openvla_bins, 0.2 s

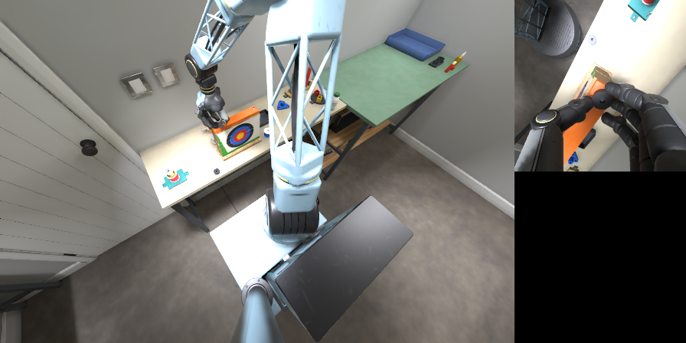R -198 -237 834, -2 48 88, -89 -40 20, 28, tips 0 -23 175, 30 16 175, 0 28 178, -30 14 175. Base. Camera 864, 0 -50 -87

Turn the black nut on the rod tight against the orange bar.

129 128 128 128 139 147 21 128 128 128 128 128 128 128 126 128 128 127 128 128 128 128
